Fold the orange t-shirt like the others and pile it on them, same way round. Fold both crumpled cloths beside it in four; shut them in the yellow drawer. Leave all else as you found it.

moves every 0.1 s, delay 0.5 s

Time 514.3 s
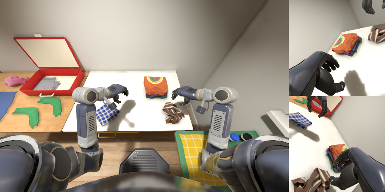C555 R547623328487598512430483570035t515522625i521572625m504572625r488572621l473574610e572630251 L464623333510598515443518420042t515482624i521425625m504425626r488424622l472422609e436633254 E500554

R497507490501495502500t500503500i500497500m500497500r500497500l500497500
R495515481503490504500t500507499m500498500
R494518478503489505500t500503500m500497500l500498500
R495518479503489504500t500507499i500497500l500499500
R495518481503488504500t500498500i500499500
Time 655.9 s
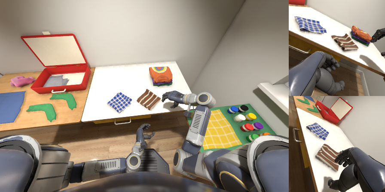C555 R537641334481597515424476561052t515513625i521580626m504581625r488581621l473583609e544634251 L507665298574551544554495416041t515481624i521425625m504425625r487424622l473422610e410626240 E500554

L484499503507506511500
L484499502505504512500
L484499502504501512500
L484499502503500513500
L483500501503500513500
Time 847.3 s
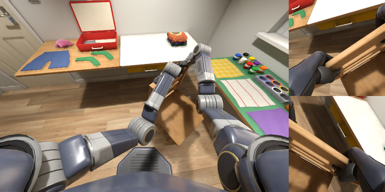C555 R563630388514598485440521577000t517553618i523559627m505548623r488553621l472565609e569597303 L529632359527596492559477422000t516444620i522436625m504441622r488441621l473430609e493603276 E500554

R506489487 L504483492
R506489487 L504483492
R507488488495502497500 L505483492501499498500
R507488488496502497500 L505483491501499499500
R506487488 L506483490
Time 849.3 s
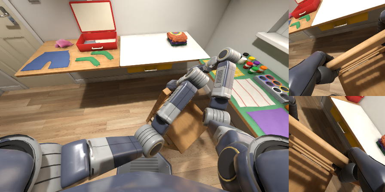C555 R580623367508599490439513579000t517554617i523561627m505549624r488554621l472566610e578608291 L545622340523597497559484421000t515443619i522435625m504441622r487439621l472427609e500602266 E500554

R507489487496501496500 L507489486
R507489487 L507489487
R506489487496501496500 L506490487501499498500
R505490488496501497500 L505490487
R505490488497501497500 L505490488501498498500
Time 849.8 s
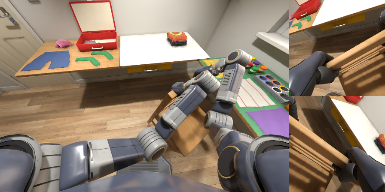C555 R586620361507599491440511579000t517554617i523561627m505549624r488554621l472566610e580610287 L551620333522598498559485421000t515443619i522435625m504441622r487439621l472427609e502600263 E500554

R505490488 L505491488
R505490489 L506491488502499498500
R505490489497501497500 L506491488
R505490489 L505491488501499498500
R504491489 L505491489
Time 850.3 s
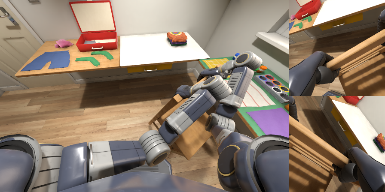C555 R590619355505600492439509579000t517554617i523561627m505549624r488554621l472566610e581611285 L556619327521598500559487421000t515443619i522435625m504441622r487439621l472427609e504599261 E500554

R504491490497501497500 L504491489502499499500
R503491491e506500495 L504491489e501496501
R501491494 Le501497502
hold
hold
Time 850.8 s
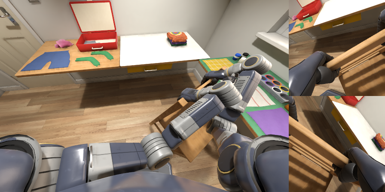C555 R594618350504600494439507579000t517554617i523561627m505549624r488554621l472566610e583613282 L560618322520598501560489421000t515443619i522435625m504441622r487439621l472427609e506598258 E500554

R497491498
R497491498
R493492502 L494493502
R489494507 L490494506501499498500
R488495509 L488494509
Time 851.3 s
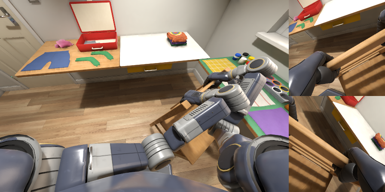C555 R597618347504600495439506579000t517554617i523561627m505549624r488554621l472566610e584613280 L562618319519598502560490421000t515443619i522435625m504441622r487439621l472427609e506597258 E500554

R489495508 L489494508
R492495505 L491494505
R494495502 L494495501
R496496499 L496496499
R497497498 L498497498
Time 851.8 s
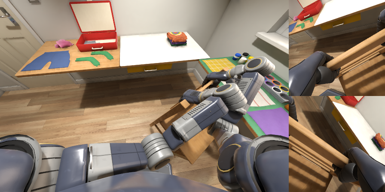C555 R595619348503600494439507579000t517554617i523560627m505549624r488554621l472566610e583613281 L561618320519598502560490421000t515443619i522435625m504441622r487439621l472427609e505598258 E500554

R498498498 L498498498
R498498498 L498498498
R497498498 L497498498
R497497498 L497498497
R497496498 L498497497
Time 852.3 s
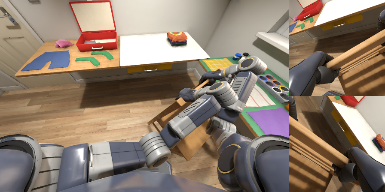C555 R592621352503600495439506579000t517554617i523561627m505549624r488554621l472566610e582614281 L558620324519598502560490421000t515443619i522435625m504441622r487439621l472427609e504599259 E500554

R498498498 L498498497
L498498498
R498498498 L497499499
R496499500 L495499500
R494499502496502495500 L493499502500499497500
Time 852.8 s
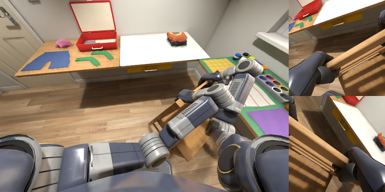C555 R592624352504600494439507579000t517554617i523561627m505549624r488554621l472566610e581615280 L558623324520598502560490421000t515443619i522435625m504441622r487439621l472427609e504601259 E500554

R492500505495502495500 L491500505
R490501507 L490501507
R489502508496501495500 L489501508500499498500
R488502508495501495500 L488502509500499497500
R489502508 L488502509500499497500
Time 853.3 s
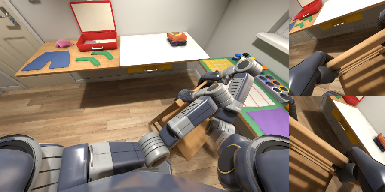C555 R592624353504600494439507579000t517554617i523560627m505549624r488554621l472566610e582614281 L558624325519598502560490421000t515443619i522435625m504441622r487439621l472427609e504601260 E500554

R489503508 L489502509500499498500
R490503507496502496500 L489502508500499498500
R490503506 L489502507
R490503506496501496500 L489502507500499498500
R491503505496501496500 L490502507
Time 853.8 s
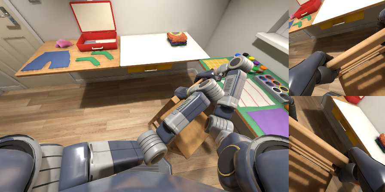C555 R588625358505600493439509579000t517554617i523560627m505549624r488554621l472566610e581613284 L554625330521598500560487421000t515443619i522435625m504441622r487439621l472427609e502602262 E500554

R491504505496502496500 L490502507
R491504505 L490503507500499498500
R491505505496501496500 L490503507
R491505505 L490503507500499498500
R491505505 L490503507
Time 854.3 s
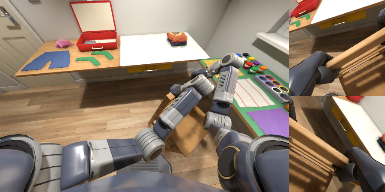C555 R584626364507599490439512579000t517554617i523560627m505548624r488554621l472566610e579611288 L550626336523597498560485421000t516443619i522435625m504441622r487440621l472428609e501603265 E500554

R491506505496502496500 L490504507
R491506505 L490504507500499498500
R492507504 L490504507
R492507504496502497500 L491504507
R492507504 L491505507500498498500
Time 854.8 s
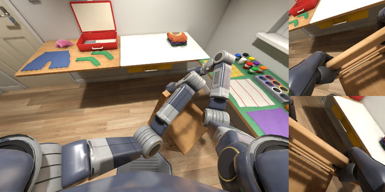C555 R579628370509599488439515578000t517554617i523560627m505548624r488554621l472566610e578608291 L545628342524597496559482422000t516443619i522435625m504441622r487440621l472428609e499603267 E500554

R492508503496501497500 L490505507
R492508503 L490506507500499498500
R492509503496502497500 L490506507
R492510503496502497500 L490506507
R492510503 L491507506500499499500
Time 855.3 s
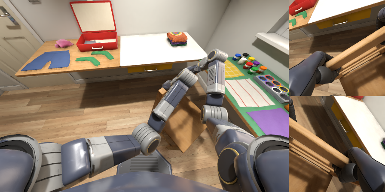C555 R575630376511599486440517578000t517554617i523560627m505548623r488553621l472566610e576605295 L541630347526597495559480422000t516443620i522435625m504441622r487440621l472428609e498604270 E500554

R493511502496502497500 L491507506500499498500
R493511502 L491507506500499498500
R493512501 L490508506
R493512501496502497500 L491508506500498499500
R493513501t503517490i497474489m500494497r500497499l501496499 L491509505e492504505
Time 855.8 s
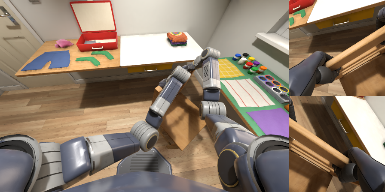C555 R571631381513598485440520578000t517554617i523560627m505548623r488553621l472566610e574602299 L537632353527596493559478422000t516443620i522435625m504441622r487441621l472429609e497604273 E500554

R494514501496502498500 L491509505500499498500
R494514500 L491509505
R495514500496502498500 L492510505500499499500
R495515500 L492510504500499499500
R496515499496503498500 L492510504500498498500
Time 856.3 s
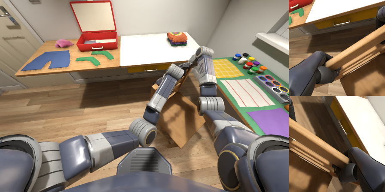C555 R567633387515598483440522577000t517554618i523559627m505548623r488553621l472566610e571598303 L533634358529595492558476423000t516443620i522436625m504441622r488441621l472429609e495603276 E500554

R496515497 L493510503
R498515495497503498500 L494510501500499499500
R499515494 L495510500500499499500
R499516494 L495510500
R500516494496503499500 L496510499500498499500t502477485r500501500l501501500
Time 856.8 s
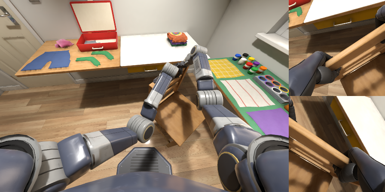C555 R563635392516597482440524576000t517554618i520559627m505548623r488553621l471565609e568592308 L529636363530595490558474423000t516443620i522436625m504441622r488441621l472429609e493603280 E500554

R500517493 L497510498
R501517491 L497510497499499499500
hold
R504516488 L499509495
hold
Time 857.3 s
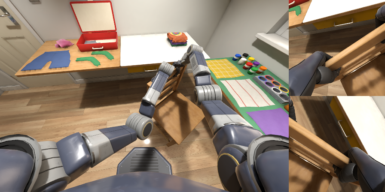C555 R560636396517597481440525576000t517554618i520559627m505548623r488553621l471565609e565587311 L527638367531595490558473423000t516443620i522436625m504441622r488442621l472429609e492602282 E500554

L500509494
R505517487
R505513487 L501505493
R505509486 L501500493
R506505486 L501496493
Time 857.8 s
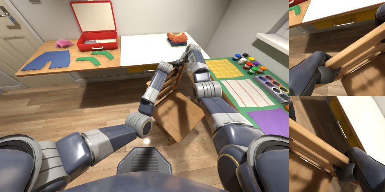C555 R559637398518597481440526576000t517554618i520559627m505548623r488553621l471565609e564584312 L526638368531594489557472423000t516443619i522436625m504441622r488441621l473430609e492602283 E500554

R505501487 L500493493501498500500
R504499487 L499491494
R503497488 L498489495
R503495488497504500500 L498488495t502478486
R504493487 L499486494501500500500
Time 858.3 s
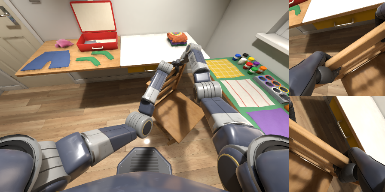C555 R559635397518597481440526576000t517554618i520560627m505548623r488553621l471565609e564584312 L526637368531594489557472423000t516443619i522436625m504441622r488441621l473429609e492601283 E500554

R505492486497503500500 L500485492502500500500
R505492485 L501484491502499500500t504478486r501504499l500502500
R506492485497503500500 L502484491
R507491484 L502484491501499500500
R507491484 L502484490
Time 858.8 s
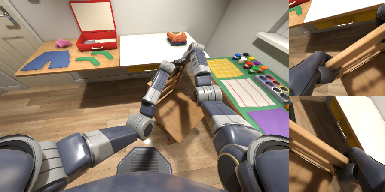C555 R560633394517597482440525576000t517554618i520560627m505548624r488553621l471565609e565589309 L527635365531594489558472424000t516443619i522436625m504441622r487441621l473429609e492602280 E500554

R507491484496503499500 L503484490502499501500r500502499l500502500
R507490484497503499500 L503483490
R508490484 L504482490502500500500
R508489484496503499500t502516491i499472489m500493496r501496498l501497500 L504482489
R508489484 L505482489501499500500
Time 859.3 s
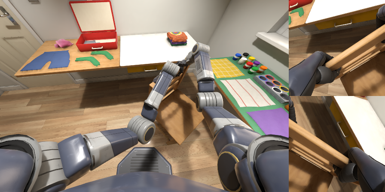C555 R563631389515598484439522577000t517554618i520560627m505548624r488554621l471565609e568595305 L530632360530595491559474423000t516444620i522436625m504442622r488441621l472429609e493603277 E500554

R508488484496502498500 L505483488501499500500
R507487484496501498500 L505483488501499499500
R507485486496501497500 L507485487l501503500
R507485488 L507487487500498497500
R506486488495501495500 L507489487500498497500
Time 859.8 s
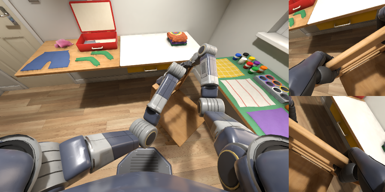C555 R567628383513598486440519578000t517554617i520561627m505549624r488554621l471566609e571600300 L533629355528596493559477422000t516443620i522435625m504442622r488440621l472428610e495603274 E500554

R506487487495501495500 L507489488501498497500l501502500
R506488486495501496500 L506488488
R505488487 L505488488500498498500
R506488487r500497499l501495499 L506488488
R506488487495501496500 L507488487500498498500l501501500
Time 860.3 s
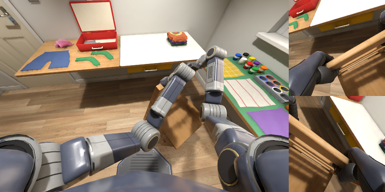C555 R573626376509599488440515578000t518555617i522563628m506549624r488554621l472566610e574605296 L538625349524597495559481421000t516442619i522434625m504441622r487438622l472426610e497602271 E500554

R507487487496501496500 L507488487501498498500
R507487486 L507488487501498498500
R507487486495501496500 L507488486
R507488486 L507488486501498498500
R507488486496501496500 L507488486501498499500
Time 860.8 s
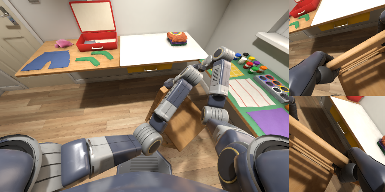C555 R577624371509599489440514579000t518554617i522563628m506549624r488554621l472566610e576607292 L542623343524597496559482421000t516442619i522434625m504441622r487438622l472426610e499602268 E500554

R507488486 L507489486
R507488486495501497500 L507489487501499498500
R507488486496501497500 L507489487
R507489486 L507489486501498499500
R506489487496500496500 L507490487
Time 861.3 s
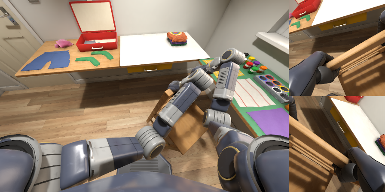C555 R582621365507599491440512579000t518554617i522562628m506549624r488554621l472566610e578609289 L548621337523597498559484421000t516443619i522434625m504441622r487438622l472425610e501601265 E500554

R506490487e508498495 L506490487501498498500
R506490487496501497500 L505491488
R505490488 L505491488502499499500
R505490489 L505491488e502496500
R505490489497501497500 L505491488
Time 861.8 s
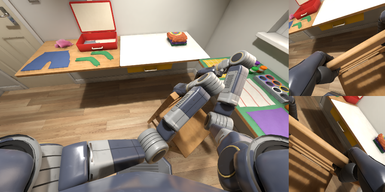C555 R588620358506599492440510579000t518554617i522562627m506549624r488554621l472566610e580611286 L553619331522598499559486421000t516443619i522434625m504441622r487438622l472425610e503600262 E500554

R505490489 L505491489501498499500
R505490489 L505491488502498499500
R504490489496500497500 L505491488
R504491489497501497500 L505492488501499499500
R503491490 L504492490502499499500
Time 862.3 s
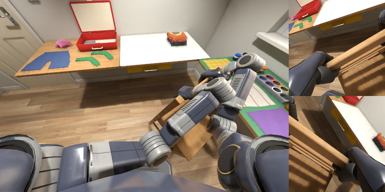C555 R592619353505600493440509579000t518554617i522562627m506549624r488554621l472566610e583612283 L557619325521598500559488420000t516443619i522434625m504441622r487438622l472426610e504599260 E500554

R501491494 L501492493
R498491497
hold
hold
B499501500
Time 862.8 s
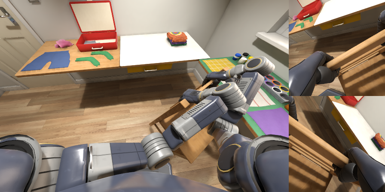C555 R596619348504600495439506579000t518554617i522562627m506549624r488554621l472566610e584613280 L561618320520598501560489421000t516443619i522434625m504441622r487438622l472426610e506597258 E500554

B494507500
B487517500
B481524500
B482523500
B490513500
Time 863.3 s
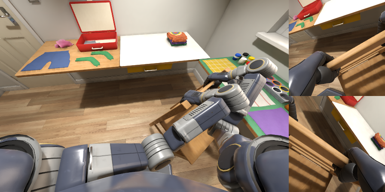C555 R597619346503600495439506579000t518554617i522562627m506549624r488554621l472566610e584614279 L562618319520598502560489421000t515443620i522435625m504441622r488439622l472426610e506597257 E500554

hold
hold
hold
hold
hold
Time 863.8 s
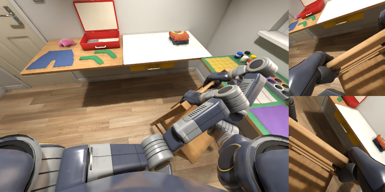C555 R596618346504600495439506579000t518554617i522562627m506549624r488554621l472566610e584614280 L562618319521598503560489421000t516443620i522435625m504441622r488439622l473426610e506598257 E500554

hold
hold
hold
hold
R493491503498500498500 L493493502500499498500
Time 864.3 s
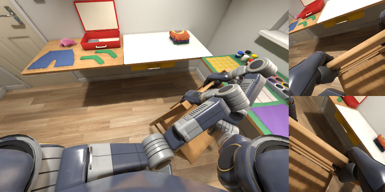C555 R596619346503600495439506579000t518554617i522561627m506549624r488554621l472566610e583613279 L562619319520598502560490421000t516443620i522434625m504441622r488439622l473426610e505597256 E500554

R488492507 L488494506
R487494508496501496500 L487495508501500499500
R489494508 L489494508
R492494505496501496500 L492494505502500499500
R494494502496501495500 L495495502
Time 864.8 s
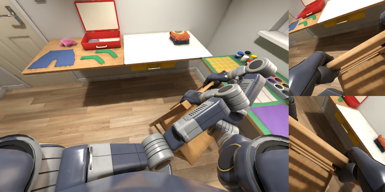C555 R597619346503600495439506579000t518554617i523562627m506549624r488554621l472566610e584614279 L562618319520598502560489421000t515444620i522435625m504441622r488439622l473426610e506597257 E500554

R496495500 L497497499501500499500
R497496498 L498497498
R497498498 L498498498
R498498498 L497498498
R497498498 L497499498
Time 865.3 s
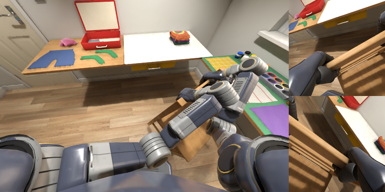C555 R592620351503600495439505579000t518554618i522561627m506548623r488554621l472565609e582614281 L558619323520598502560489421000t515443620i522434625m504441622r488439622l473426610e504599259 E500554

R497497498 L498499498
R497496498 L498498497
R498497497 L498499497
R498497498 L498499498501500499500
R497497499
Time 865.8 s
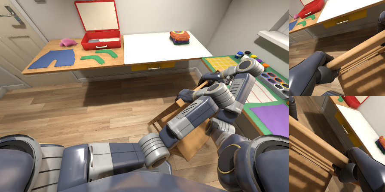C555 R592623352503600495439506579000t518554618i523561627m506549624r488554621l472565610e581615280 L557622324521598502560489421000t515444620i522435625m504441622r488439622l473426610e503601259 E500554

R495498500495501495500 L496500500
R493498502 L494500502500499498500
R491499504495501495500 L492501505
R490499507495501495500 L490501507500499497500
R488500508494501494500 L489502508
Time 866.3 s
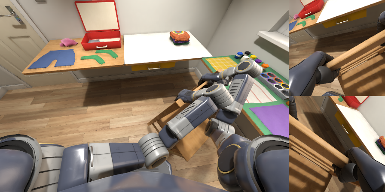C555 R592624352503600495439506579000t518554617i523561627m506549624r488554621l472565610e581615280 L558623325520598502559490420000t515443620i522434625m504441622r488439622l473426610e504601259 E500554

R488500509 L489502509500499498500
R488501508 L489502509500500498500
R488501508495501495500 L489502509
R489501507495501495500 L490502508501499498500
R489501506 L490502508500499498500
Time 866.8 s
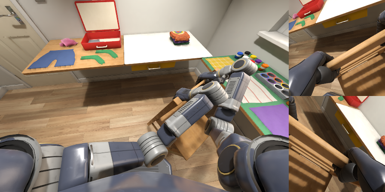C555 R590625356504600494439507579000t518554617i522561627m506548624r488554621l472565610e581614282 L555624328521598501559488420000t515443620i522435625m504441622r488439621l473426610e502602261 E500554

R490501506495501495500 L490503507
R490502506 L491503507
R490502505 L491503507500499498500
R490503505496501496500 L491503507
R490503505495501495500 L491504507
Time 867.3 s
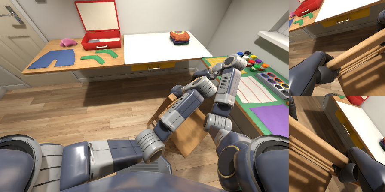C555 R585626362506599491439510579000t518554617i522561627m506548623r488554621l472565610e579612286 L551626334523597499559485421000t515443620i522434625m504441622r488439621l473426610e501603263 E500554

R490504505 L491504508501500499500
R490504505 L491504508500500498500
R490505504496501496500 L491504507
R490505504496501496500 L491505507
R491506504496501496500 L492505507500499498500
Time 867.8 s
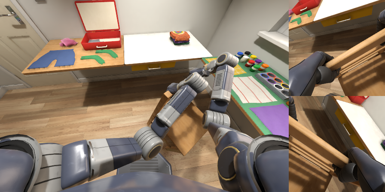C555 R581628368508599490439513578000t518554618i522561627m506548623r488554621l472565609e578610290 L546627340525597497559483421000t516443620i522435625m504441622r488440621l473427610e500604266 E500554

R491506504496501496500 L492505507
R491507503 L492506507500499499500
R491507503496501496500 L492506507500499499500
R490508503 L491506507500499498500
R490509503496501497500 L491507507
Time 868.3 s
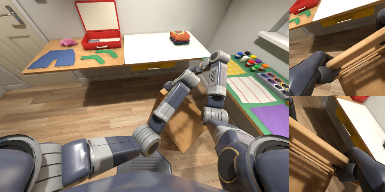C555 R576629373510599488440516578000t518554618i522561627m506548623r488554621l472565609e576607293 L542629345526597496558481421000t516443620i522435625m504442622r488440621l473427610e498604269 E500554

R491509502495501497500 L492507507500498499500
R491510502 L492507507499498499500
R491510501496501497500 L492508507
R491511501496501496500 L492508506500499498500
R491511501 L492509506
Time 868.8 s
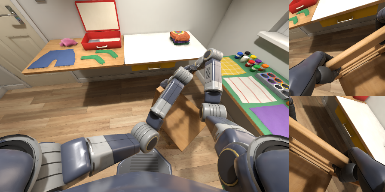C555 R572631379511598486440518578000t518554618i522561627m506548623r488554621l472565609e575604297 L538631351527596494558479421000t516443620i522435625m504442622r488440621l472427610e497604272 E500554

R492512500495502497500 L492509506500499499500
R493513500 L493509506499499499500
R493513500 L494510506
R493514499495501497500 L494510505500499499500
R493514498 L493510504
